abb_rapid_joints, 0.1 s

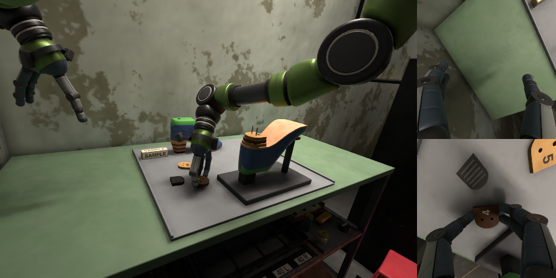R joints -9 16 58 35 -93 61, 501 -92 36, 1 0 -100, 56 -83 1, 42, tips 0 -30 145, 12 29 146, -12 29 146. L joints 5 38 57 27 -112 40, 691 223 227, 25 -2 -97, -72 -67 -18, 126, tips 0 75 145, 12 -74 147, -12 -74 147. Torso joints 817. Base. Camera 96 241 342, 71 -62 -33, -64 -77 9
T_ROB_R: MoveAbsJ [-8.8,16.2,58.3,35.5,-92.8,60.5], vmax, fine, tool0;
T_ROB_R: g_MoveTo 41.7;
T_ROB_R: Set_thumb [0.0,-29.7,144.9];
T_ROB_R: Set_index [11.5,28.9,146.1];
T_ROB_R: Set_middle [-11.5,29.2,146.0];
T_ROB_L: MoveAbsJ [5.0,37.7,57.2,26.8,-112.2,39.6], vmax, fine, tool0;
T_ROB_L: g_MoveTo 126.1;
T_ROB_L: Set_thumb [0.0,75.2,145.4];
T_ROB_L: Set_index [11.5,-74.1,146.5];
T_ROB_L: Set_middle [-11.5,-74.1,146.5];
Set_torso [817.3];
Set_base [0.0,0.0,0.0];

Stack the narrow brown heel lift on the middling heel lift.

T_ROB_R: MoveAbsJ [-9.2,11.9,71.7,32.5,-102.0,54.2], vmax, fine, tool0;
T_ROB_R: g_MoveTo 27.2;
T_ROB_R: Set_thumb [0.0,-22.6,143.5];
T_ROB_R: Set_index [11.5,23.4,145.3];
T_ROB_R: Set_middle [-11.5,24.8,145.3];
T_ROB_L: MoveAbsJ [5.0,37.6,57.5,26.8,-112.3,39.7], vmax, fine, tool0;
Set_base [0.1,0.1,0.0];
